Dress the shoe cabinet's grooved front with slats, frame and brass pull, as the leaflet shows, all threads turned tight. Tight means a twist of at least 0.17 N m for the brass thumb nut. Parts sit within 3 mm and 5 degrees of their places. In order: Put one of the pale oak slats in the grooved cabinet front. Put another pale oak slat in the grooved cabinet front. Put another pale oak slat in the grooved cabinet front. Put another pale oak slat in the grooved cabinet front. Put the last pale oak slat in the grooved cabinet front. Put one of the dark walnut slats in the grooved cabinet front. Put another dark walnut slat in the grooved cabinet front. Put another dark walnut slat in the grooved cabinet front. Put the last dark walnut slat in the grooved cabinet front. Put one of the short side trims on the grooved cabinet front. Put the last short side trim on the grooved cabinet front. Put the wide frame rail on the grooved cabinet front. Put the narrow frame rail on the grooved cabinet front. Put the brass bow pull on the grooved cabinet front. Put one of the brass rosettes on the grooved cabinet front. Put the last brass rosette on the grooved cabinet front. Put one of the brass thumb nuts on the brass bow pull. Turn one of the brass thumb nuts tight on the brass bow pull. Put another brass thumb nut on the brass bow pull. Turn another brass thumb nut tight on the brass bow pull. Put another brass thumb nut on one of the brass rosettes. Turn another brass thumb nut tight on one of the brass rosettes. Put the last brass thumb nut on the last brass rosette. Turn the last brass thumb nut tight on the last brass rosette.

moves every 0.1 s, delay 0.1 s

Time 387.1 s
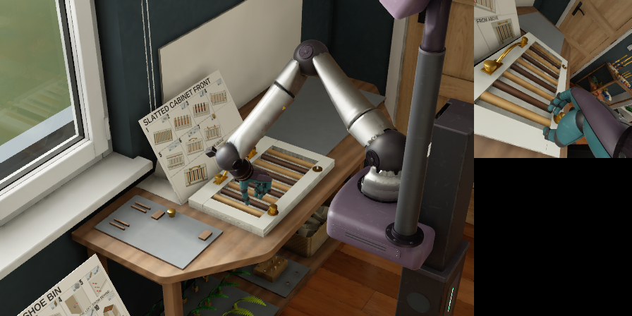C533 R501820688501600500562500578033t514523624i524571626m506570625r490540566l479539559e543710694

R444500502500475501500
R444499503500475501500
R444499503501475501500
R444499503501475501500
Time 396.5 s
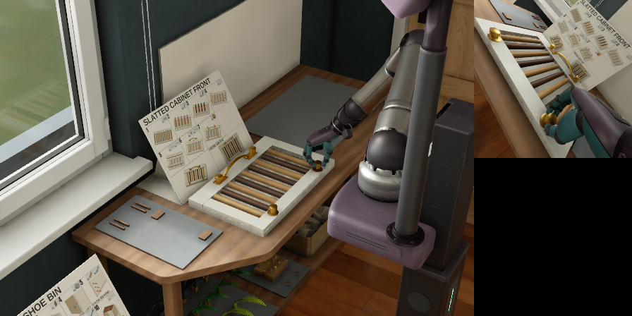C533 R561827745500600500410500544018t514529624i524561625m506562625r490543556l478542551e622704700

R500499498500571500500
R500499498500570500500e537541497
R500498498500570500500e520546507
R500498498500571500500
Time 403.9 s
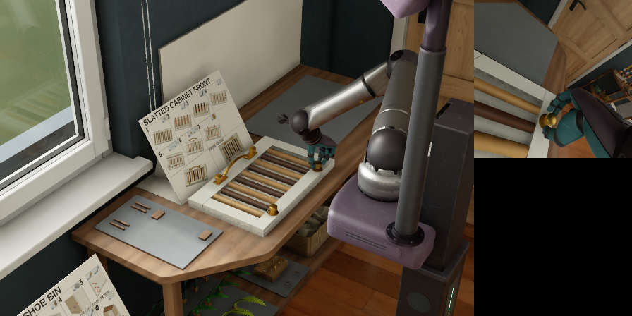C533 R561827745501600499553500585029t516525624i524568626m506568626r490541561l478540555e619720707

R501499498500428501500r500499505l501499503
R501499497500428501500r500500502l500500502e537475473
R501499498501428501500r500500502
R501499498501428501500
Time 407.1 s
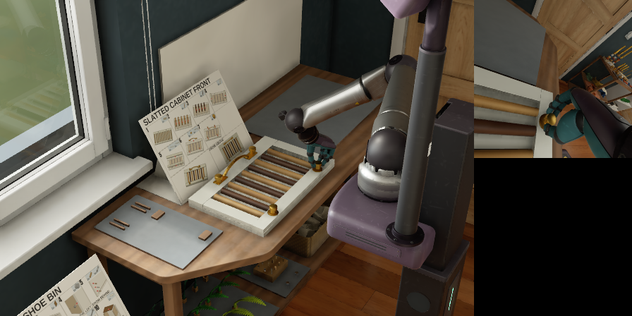C533 R561827745499600500592500540018t516529624i524561625m507563625r490543556l478542551e609732712

R499499497500548499500t500503499i500498499m500498499r500499500
Rt500499500i500501500m500501500
R499499498500507500500t500497500i500503500m500503500r500499500
R500499498500496501500t500495500i500505500m500505500
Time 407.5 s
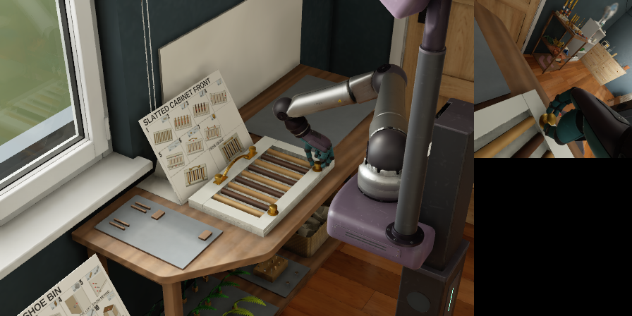C533 R561827745501600500599499489020t516528624i525563625m507564626r490542556l478542551e605736714

R500500499500475501500
R501500500500453500500t500498500i499502500
R501499499500437500500i499502500r500499502l500499501
R501499499500431500500t499501500r500497503l501497503e525469490
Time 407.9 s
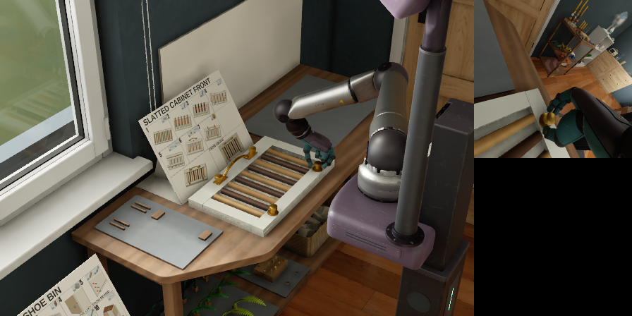C533 R561827745500600500598500520029t516524624i524567625m507568626r490542556l478541551e608730713

R500499498500429500500r500499506l501498505
R500499498500428500500e539470482
R500499498500428500500r500500504
R500499498500428500500r500500502l500501503e544473475
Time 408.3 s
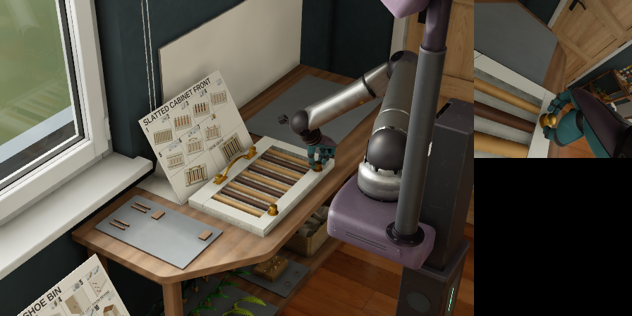C533 R561827745500600500552500585029t515525624i524568625m507568626r490540562l479539556e619720707

R500498498500428500500r500500502
R500498498500428501500r500500502l500500502e534476474
R501498498500428501500r500500502l500500501
R501499498500428501500r500500502
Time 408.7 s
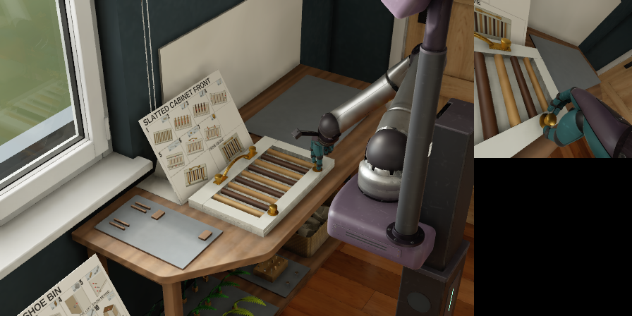C533 R560827745501600499473501596029t515525624i524568625m507568626r490540565l478540558e630711699

R501498499500428501500l500500501
R501498499500429501500
R501498499500429501500
R502499499499429501500t500505500i500495500m500494500
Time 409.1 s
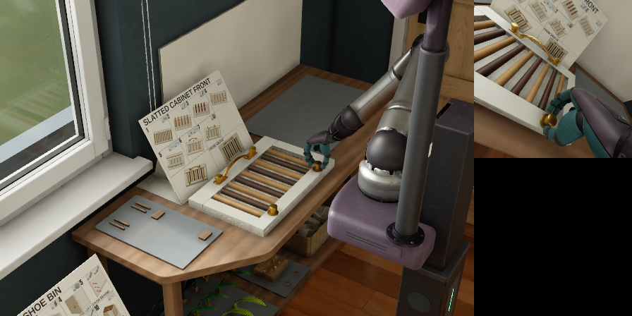C533 R560827745501600501407500536029t515525624i524568625m507568626r490540566l478540559e624704700

R502499499499428500500e470520521
R502500500499432500500t500500501i500495500m500494500
R501499500499450500500t500499500i500495500m500494500
R501499500499472500500i500495500m500499500
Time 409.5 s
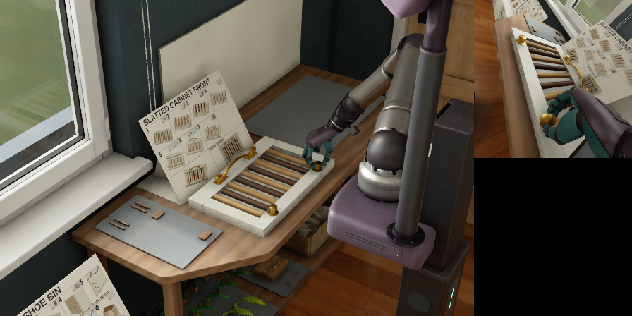C533 R561827744500600501406500467022t515526625i524563625m507563626r490540566l478540559e615711706

R501499499499489499500i500495500
R501499499500496499500t500505499i500498499m499497498
Rt500509498i499497498m499494497r500500498l501500499
Rt500509498m500493498r500500497l501500497
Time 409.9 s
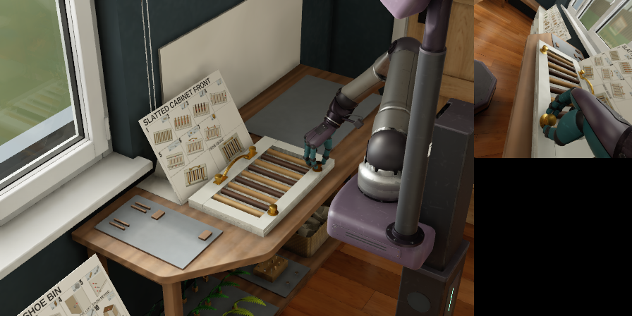C533 R561827744500600500412501452020t515527624i524561626m506562626r490540566l478540559e613712707

Rt500509498i499496499
Rt500509498i499495499m500493498r500500497
Rr500500497l500500498
Rl500500498
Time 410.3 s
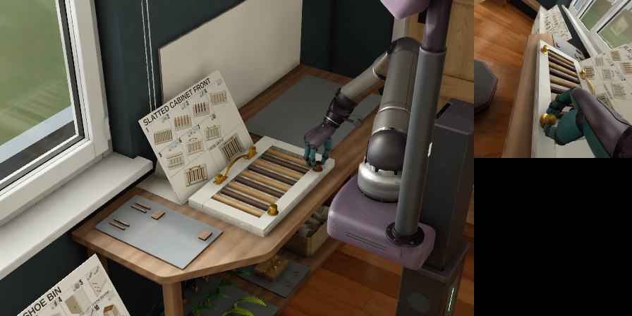C533 R561827744501600500413501451018t515528624i524561625m507562626r490540562l479540556e613712707

R500499499500513500500t500510497r500500497l501501498
R500499499500535500500t500511497i499495498m499492497r500500497l501501498
R500499499500556501500t500510498m500493498l500501498
R501499499500567501500i499496499m500494498r500501497l500500498
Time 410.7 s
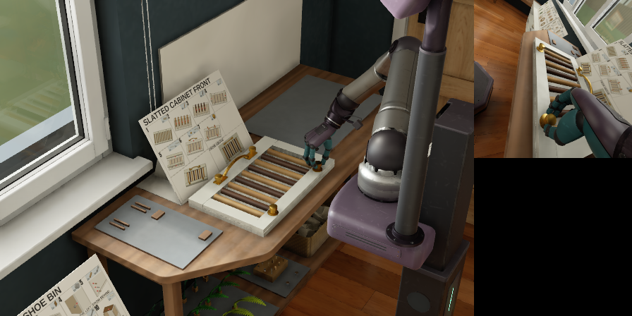C533 R561827745501600500404501471018t515528624i524560625m506561626r490540559l479541554e617709704

R501499499501571500500l500500498
R501499499501572500500t501511497i499496499m499494497l500501498
R501499499500573500500t501513497i499495498m499493497r499501499
R502500498500572500500t501514496e532523494
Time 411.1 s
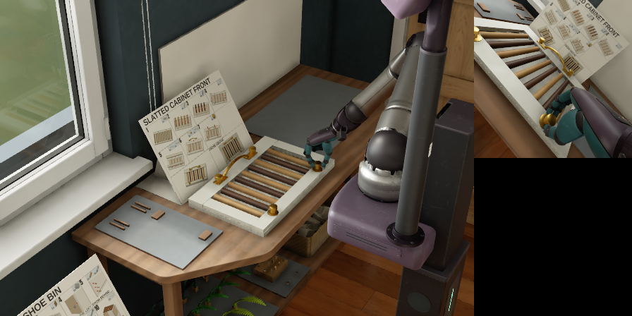C533 R560827745500600500413500550018t515527624i524560625m506561626r490541557l479541551e627705698

R501499498500572500500r499502499
R501499498500572499500m500492496e502537514
R501499498501573499500t501512497i499494498
R500499498501573499500e467532527
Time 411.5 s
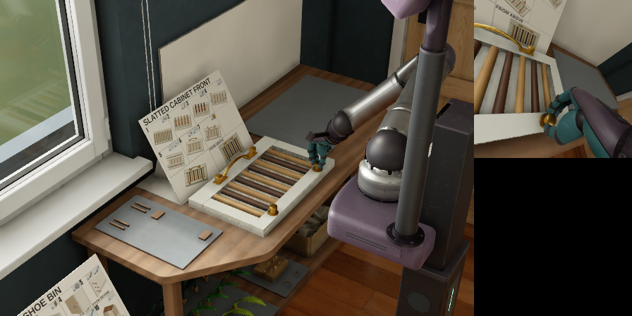C533 R561827745500600499479501598018t515529624i524561625m506562626r490543556l478542551e630716701

R500499498501572499500
R500499498500572499500e456531525
R500499498500572499500
R499499497500572499500e460535518
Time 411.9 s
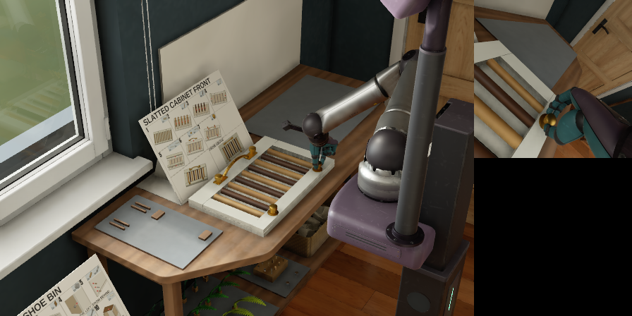C533 R561827745499600500559500581018t515528624i524561625m506561626r490543556l478542551e617726710

R499499497500572499500
R499499497500572499500
R499499497499559500500t500506498i499497499m500496498
R499499498499536500500t500499500i500499500m500499500e487511503
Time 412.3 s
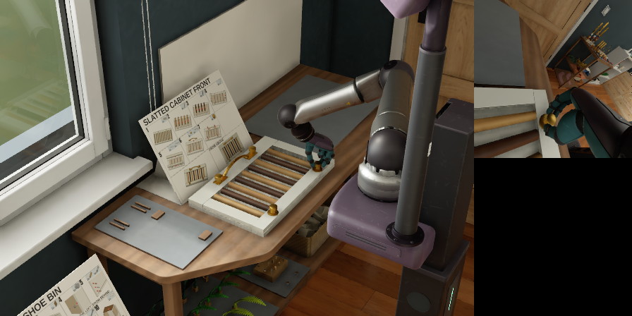C533 R561827745500600501599500510018t515528624i524561625m506561626r490543556l478542551e607736713

Rt500498500i500502500m500502500
R499499498500502500500t500496500i500504500m500504500
R500499499500486500500t500496500i500504500m500504500
R500499500500464500500t500498500m500503500
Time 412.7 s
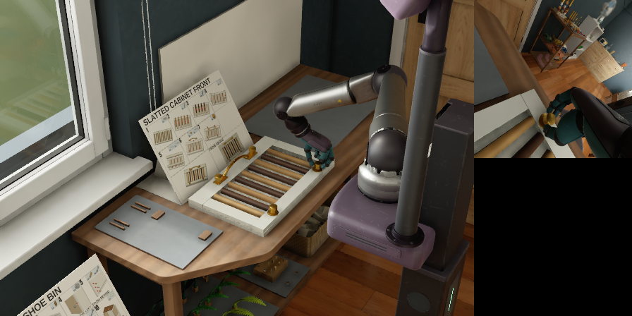C533 R561827744500600500599500489024t516526624i524565626m506565626r490543556l478542551e605736714

R501499500500444500500
R501499499500433500500i500502500m500503500r500498502l500499501e525469491
R501499498500429500500i499502500r500498506l501498505
R500499498500429500500r500500505l500499504e538469484
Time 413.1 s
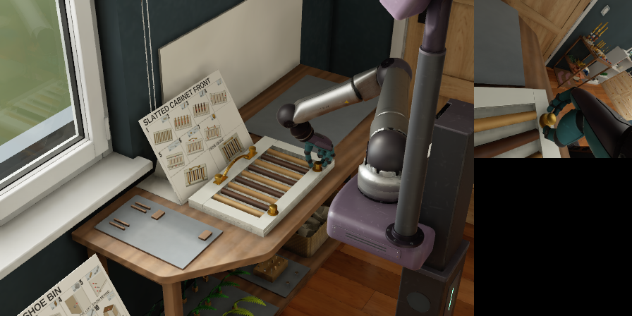C533 R561827745500600500588500548028t516524624i524567626m506568626r490541557l478541551e611727711

R500499498500429500500r500500503l500499503
R499499498500428501500m500500499r500500502l501498503e545472476
R500499498500428501500r500500502l501498503
R500499498500428501500r500500502e540475473
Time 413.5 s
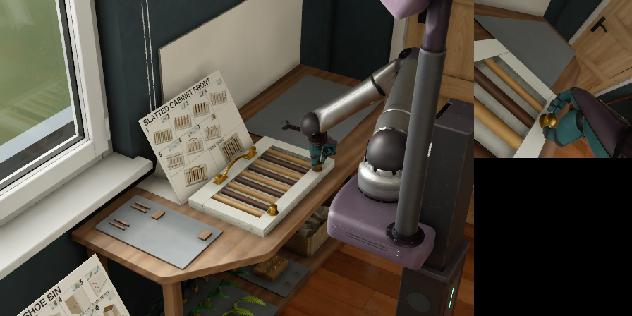C533 R561827745501600499514501599029t516524624i523568626m506569625r490541562l479538557e625717704

R501499497501428501500r500500502l500500502
R501499498501428501500r500500502
R501499499500428501500r500500502
R501498499500429501500l500501501
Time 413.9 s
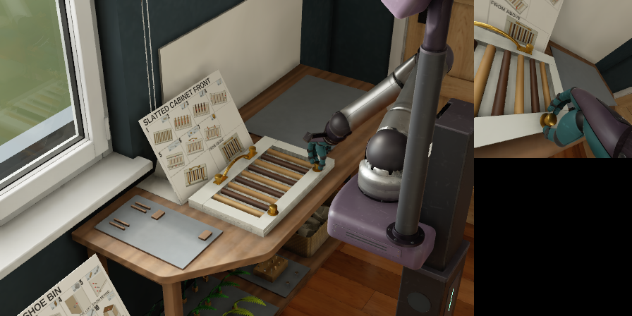C533 R561827745501600500445500583029t516524624i523568626m506569625r490541564l478538559e629707698

R501498499499429501500r500499501
R502498499499429501500e471504515
R502499499499428500500t499504500i500494499m500496500
R501499500499428500500i500494499
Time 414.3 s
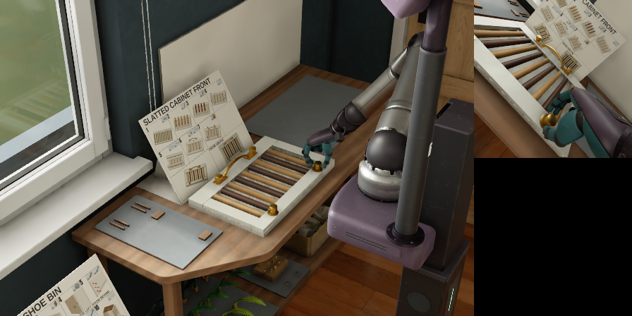C533 R561827744500600501401500516029t516524624i523568626m506569625r490540566l478539560e620706702

R501499500499440500500t500504500i500495500m500496500
R501499500499462500500t500499500i500497500m500496500
R501499500499482500500i500497500m500496500
R500499500500493500500i500495500m500496500
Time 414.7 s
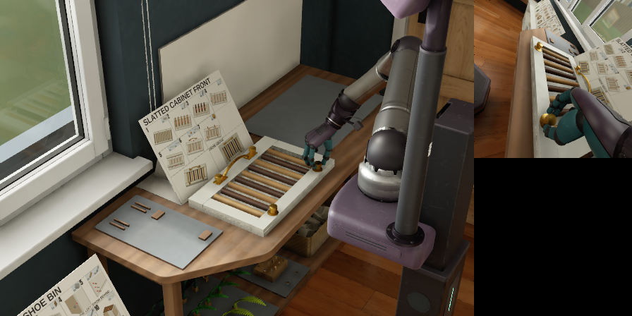C533 R561827744500600500411500455022t515526624i524562625m506564625r490540566l478539560e613712707

R500499500500510500500t500501500i500501500m500501500
R500500499500534500500t500506499i499498499m500498499l501500499
R501499499500556500500t501511497i499497498m500497498r500500497l501500497
R501499499500567500500t501513497i499494498m500495498
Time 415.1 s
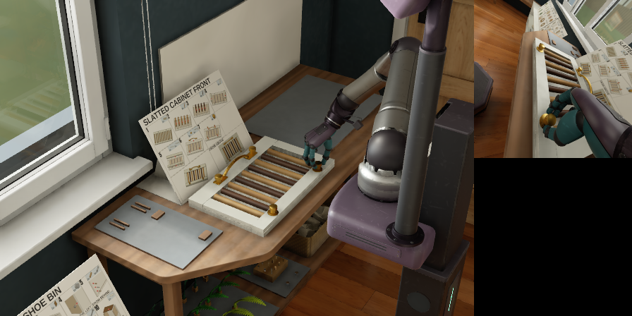C533 R561827745500600500404500471020t515527624i523561625m506562625r490540566l479539559e617709704

R500498499501571500500r500500497
R500498499501573500500i499494498m500495498r500500497l501501497
R501498498501573500500t502512497
R501499498500573500500i499495499r500500497e532523494
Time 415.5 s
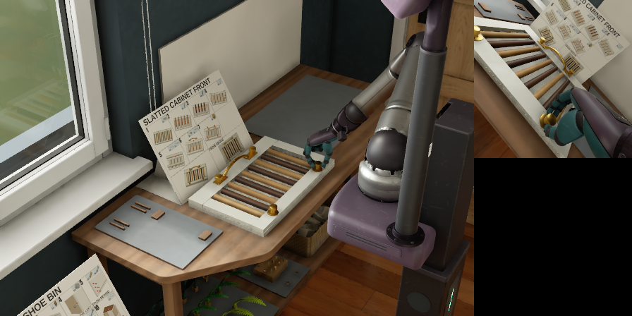C533 R561827745500600500413500550018t514528624i524561625m507562624r490540562l479540556e627705698

R501499498500573500500r500501497l500500498
R501498498500573500500e502536513
R500498498500573499500t503511497i499494498m499494498r500501497l500500498e482535522
R500499498500573499500
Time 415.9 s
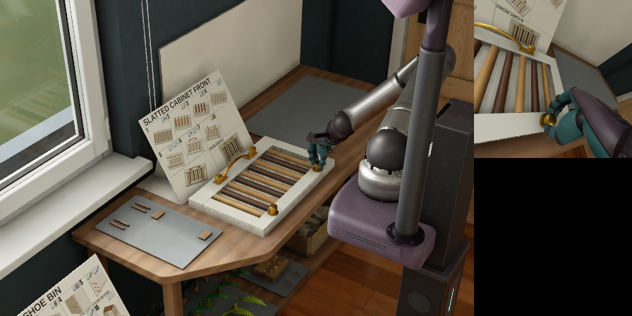C533 R561827745499600500479500598018t515529624i524561625m507562625r490541559l479540553e630716701

R500499498500573499500e457532528
R500499498501573499500r500501499l500501499
R499499497500573499500e456533522
R499499497500573499500
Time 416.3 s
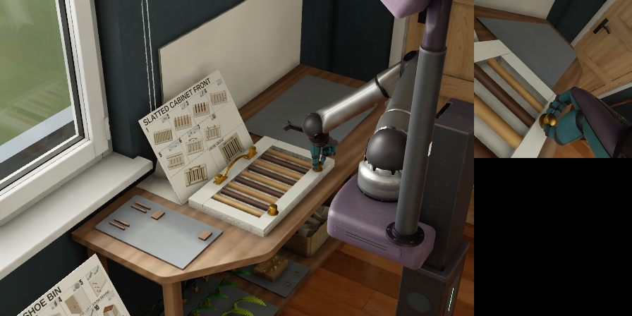C533 R561827745499600500559500581018t515528624i524561625m506561625r490541557l478541552e617726710

R499499497500573499500m500495498r499501499l500501499e464536514
R499499497500573499500e469529510
R499499498499560499500e472516507
R499498498499538500500
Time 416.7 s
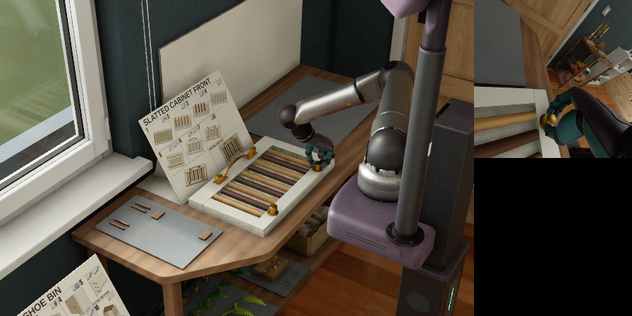C533 R561827745500600501599500511018t516528624i524561625m506561625r490542556l478542551e606735713

hold
Rt500509498i499494498m500496498r500501500
Rt500510497
Rt500511497i499493498m500495498
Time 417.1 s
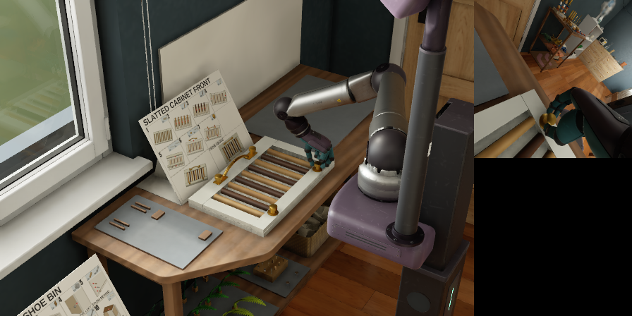C533 R561827745500600500599500487018t516529624i524561625m506562625r490543556l478542551e604735714

Rt500508498i499495498m500496498
R499499498500499500500t500503500i499498500m500499500
Rt500499500i500501500m500501500
R499499499500498500500t500497500i500503500m500503500
R500499499500493500500t500496500i500503500m500503500
R500499499500474500500
